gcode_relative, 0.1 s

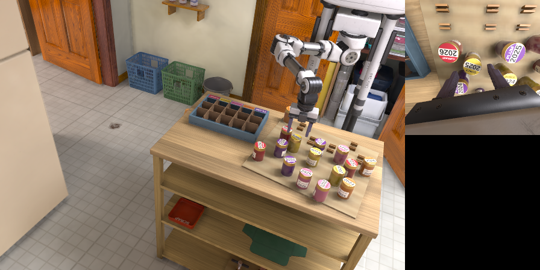R 756 -94 955, 0 0 -100, -9 100 0, 66. Base. Camera 1989 -33 1783, -74 -30 -60, -42 91 6

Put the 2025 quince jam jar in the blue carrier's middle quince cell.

G91 G1 X-0.6 Y-0.2 Z-9.2
